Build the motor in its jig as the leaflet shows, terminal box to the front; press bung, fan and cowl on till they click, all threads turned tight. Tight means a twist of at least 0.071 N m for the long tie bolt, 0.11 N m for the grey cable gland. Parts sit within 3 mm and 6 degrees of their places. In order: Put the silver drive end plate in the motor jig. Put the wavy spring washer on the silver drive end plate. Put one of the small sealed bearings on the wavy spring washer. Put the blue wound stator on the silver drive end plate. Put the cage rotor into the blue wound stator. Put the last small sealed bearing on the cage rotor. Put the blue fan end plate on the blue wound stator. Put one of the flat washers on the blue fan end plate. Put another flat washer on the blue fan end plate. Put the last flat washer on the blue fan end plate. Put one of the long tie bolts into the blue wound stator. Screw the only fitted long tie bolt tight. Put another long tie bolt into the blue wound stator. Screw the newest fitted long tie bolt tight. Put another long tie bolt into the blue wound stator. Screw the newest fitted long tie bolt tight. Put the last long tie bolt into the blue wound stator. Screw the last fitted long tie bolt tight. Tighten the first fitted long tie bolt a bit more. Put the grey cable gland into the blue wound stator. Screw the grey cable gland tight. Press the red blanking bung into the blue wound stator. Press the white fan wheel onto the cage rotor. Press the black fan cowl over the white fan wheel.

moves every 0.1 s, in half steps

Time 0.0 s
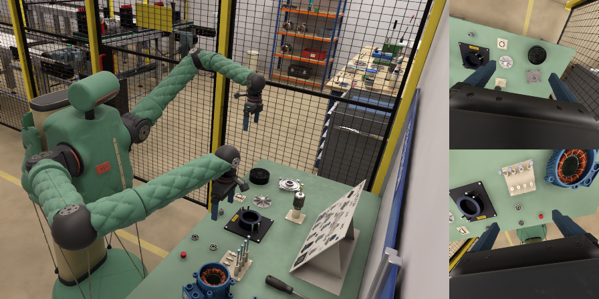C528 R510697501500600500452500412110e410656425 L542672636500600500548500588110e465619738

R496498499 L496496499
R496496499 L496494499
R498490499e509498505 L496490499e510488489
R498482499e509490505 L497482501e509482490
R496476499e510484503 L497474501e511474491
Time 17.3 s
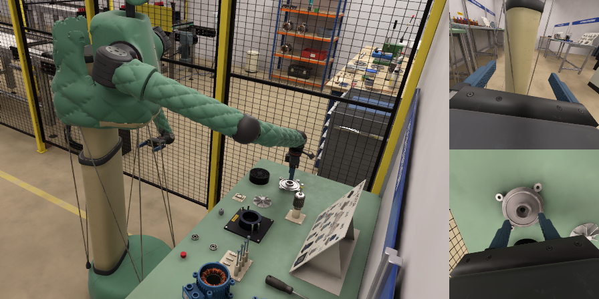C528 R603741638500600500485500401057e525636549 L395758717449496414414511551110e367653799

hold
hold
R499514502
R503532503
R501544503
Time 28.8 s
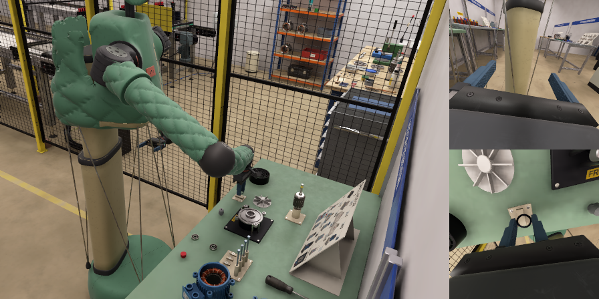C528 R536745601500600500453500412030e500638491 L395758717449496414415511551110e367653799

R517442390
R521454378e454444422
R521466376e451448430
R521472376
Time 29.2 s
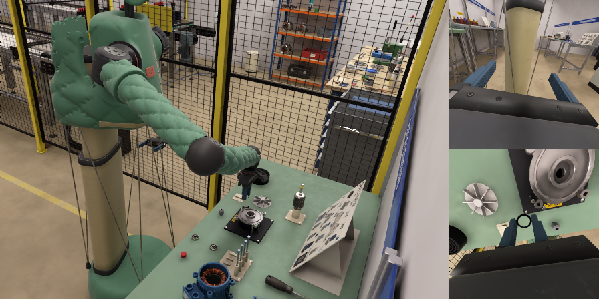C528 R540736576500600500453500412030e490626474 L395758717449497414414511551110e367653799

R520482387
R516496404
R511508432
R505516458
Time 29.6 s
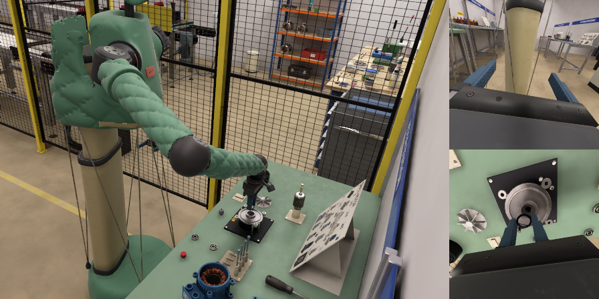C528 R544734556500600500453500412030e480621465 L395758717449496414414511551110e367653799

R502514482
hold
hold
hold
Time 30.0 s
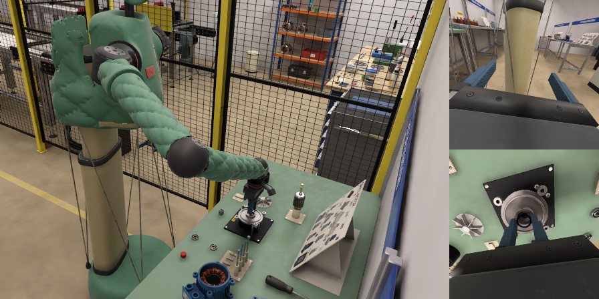C528 R545737554500600500453500412030e479622464 L395758717449496414415511551110e367653799

hold
R497498497
R497498497
hold
hold
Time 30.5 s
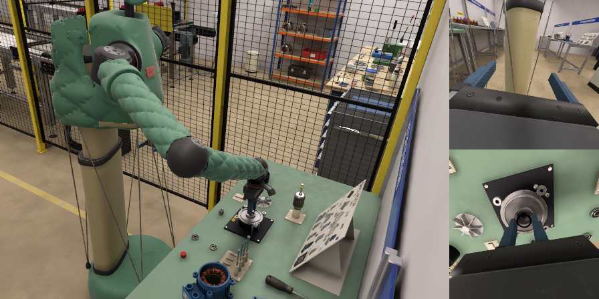C528 R545737554500600500453500412030e479622464 L395758717449496414415511551110e367653799

R496504499500498500500
R496510501
R496512501
R498510499
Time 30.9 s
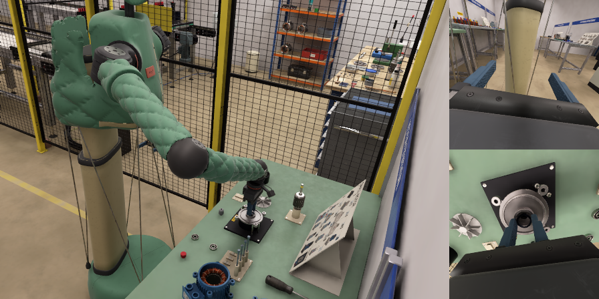C528 R544739554500600500453500412030e480623465 L395758717449496414414511551110e367653799

R499506497
hold
hold
hold
R499496497501500498510
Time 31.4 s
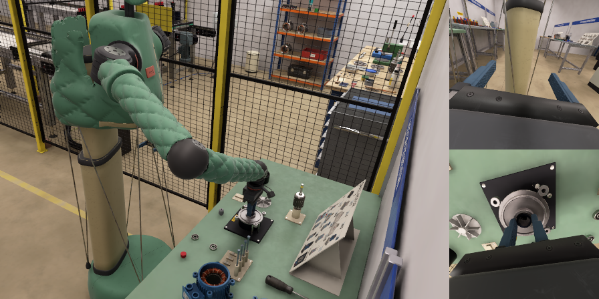C528 R544740554500600500453500412030e480624465 L395758717449496414415511551110e367653799

R499496497501500498508
hold
hold
hold
hold
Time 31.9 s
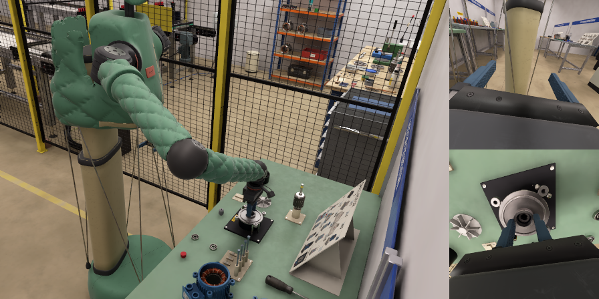C528 R544739554501600500453500412038e479624464 L395758717449496414415511551110e367653799

R490478492
R477460480500500500504
R450468452e456472461
R423488427500500500506
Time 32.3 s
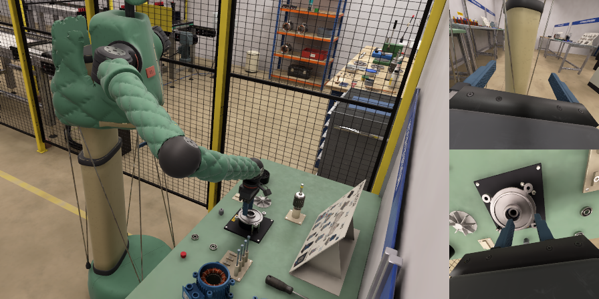C528 R537734547501600500453500412048e474620459 L395758717449496414415511551110e367653799

R408502409
R406510408
R404518406
R407520411499502502500e403484454
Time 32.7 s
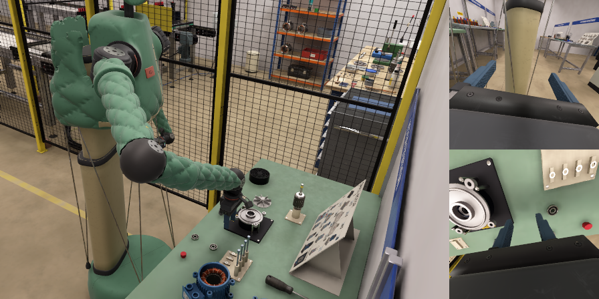C528 R518737528501600500453500412047e452616446 L395758717449497414414511551110e367653799

R418524423e419486465
R434526437500502500500e433490474
R455530458
R474528477
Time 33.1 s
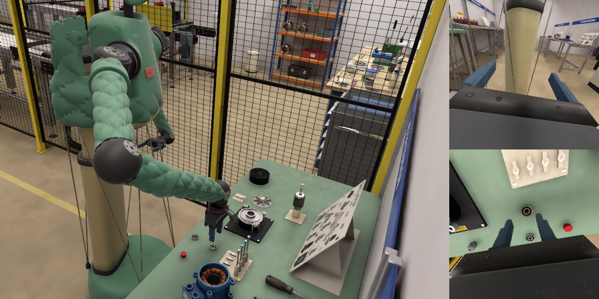C528 R506743516501600500452500412047e438614441 L395758717449497414414511551110e367653799

R487518489
hold
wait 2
R497498501
hold
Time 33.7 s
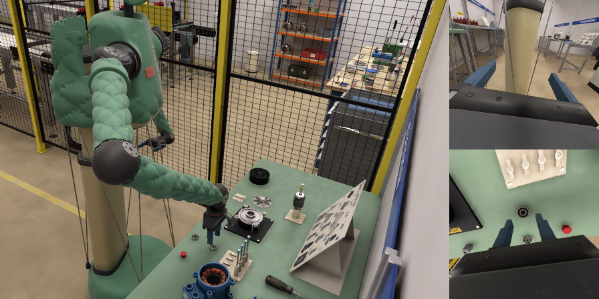C528 R505745515500600500452500412047e436615440 L395758717449497414415511551110e368653799

R499498502
R499498502
R499498502
hold
hold
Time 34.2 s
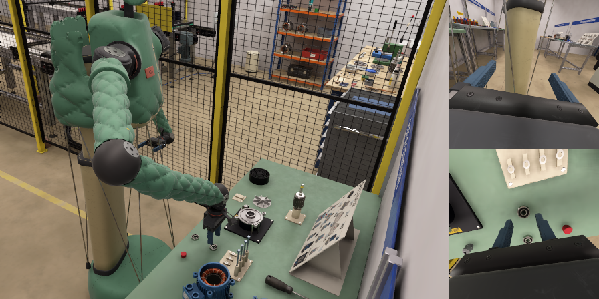C528 R505745516500600500452500412047e437615441 L395758717449497414415511551110e368653799

R499522502
R499546502
R499552502
R500542500500500500460
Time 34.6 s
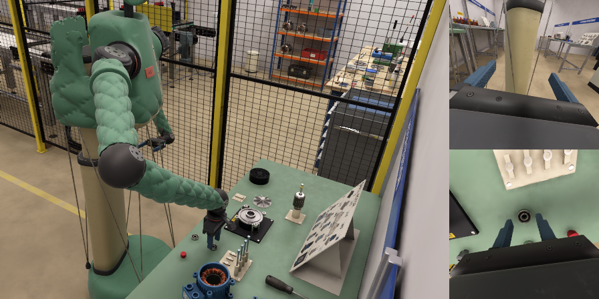C528 R505753516500600500452500412047e440619442 L395758717449497414414511551110e368653799

R499522502500498500460
R496506501500498500460
R496498499501500498460
R498496499501500498490
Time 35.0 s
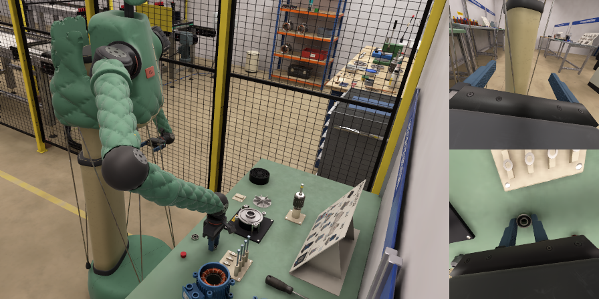C528 R505756516500600500453500412030e441621443 L395758717449497414415511551110e368653799

R498498499500500500490
R500498500500500500490
hold
hold
hold
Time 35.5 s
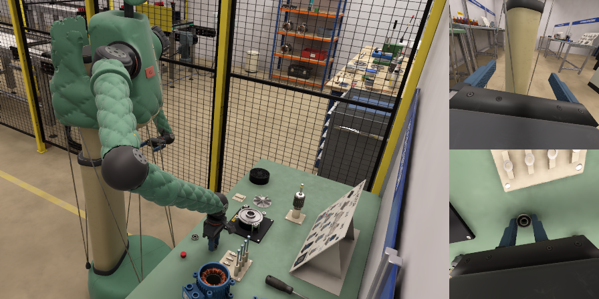C528 R506756516500600500453500412030e441621443 L395758717449497414414511551110e367653799

R503470505
R512444514e503478497
R536430537e530476505
R562428562
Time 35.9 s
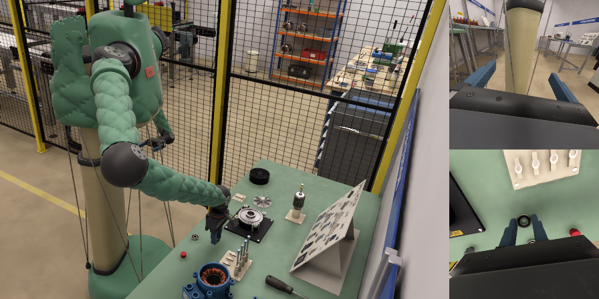C528 R509747520501600500453501412030e442617443 L395758717449497414414511551110e367653799

R581438581
R589450590
R596460594
R591470588e602506556
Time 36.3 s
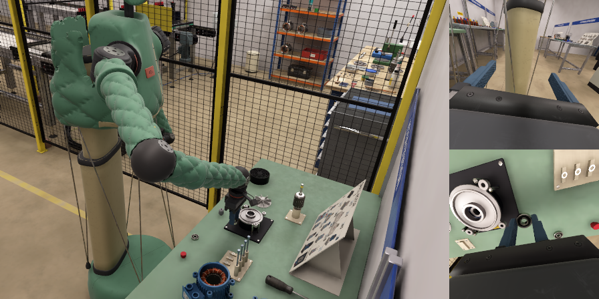C528 R528736537500600500453500412030e461618451 L396758717449496414415511551110e368653799

R582478583e598508561
R570488571e583508556
R549504550
R530516531
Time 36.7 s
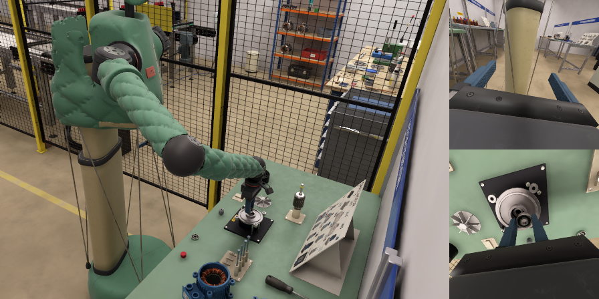C528 R543734553500600500453500412030e478620462 L395758717449496414415511551110e367653799

R511514512
hold
hold
hold
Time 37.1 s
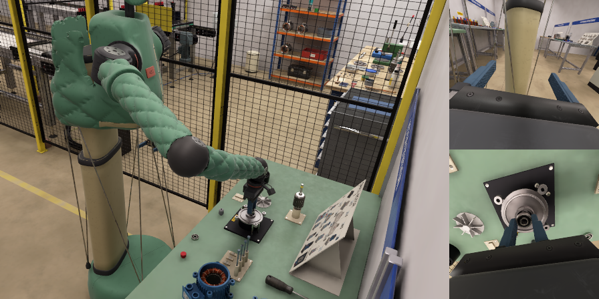C528 R545736555500600500453500412030e480621464 L395758717449497414415511551110e367653799

hold
hold
R499498497
R499498496
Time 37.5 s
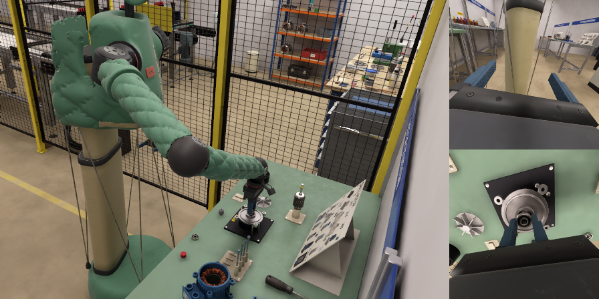C528 R545736555500600500453500412030e480621464 L395758717449496414414511551110e367653799

hold
R497496497
hold
hold
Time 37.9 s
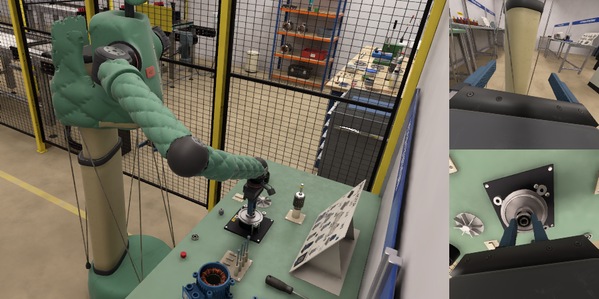C528 R545736554500600500453500412030e479621464 L395758717449496414415511551110e367653799

R498504499
R498512499
R498514499
R497514497
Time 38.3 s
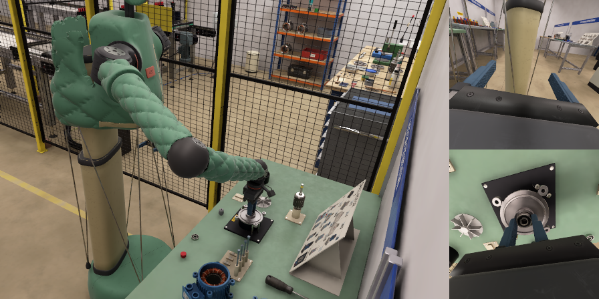C528 R545739554500600500453500412030e480622464 L395758717449496414415511551110e367653799

R497508497
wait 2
R498498499500500500510
R498498499500498500500
hold
